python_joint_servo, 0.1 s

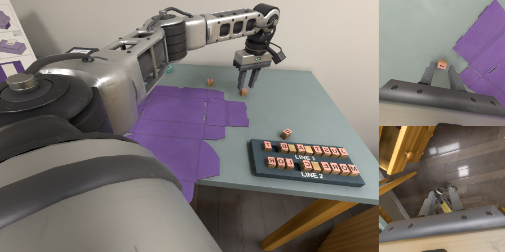R joints 94 97 -80 133 -81 101 -101, 270 -370 113, 0 0 -100, -68 -74 0, 34. L joints 85 44 -83 54 -95 91 -98, 563 383 43, -1 0 -100, -95 31 0, 34. Torso joints 311. Base. Head 54 46. Camera 87 65 385, 41 57 -72, 81 -58 0
right.servo_j([1.636, 1.701, -1.396, 2.316, -1.413, 1.754, -1.768])
right.gripper.move(0.034)
left.servo_j([1.486, 0.766, -1.443, 0.947, -1.659, 1.596, -1.706])
left.gripper.move(0.034)
torso.move(0.311)
base.move(0.000, 0.000, 0.000)
head.move(0.947, 0.799)

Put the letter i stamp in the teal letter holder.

left.servo_j([1.460, 0.767, -1.445, 0.947, -1.662, 1.568, -1.683])
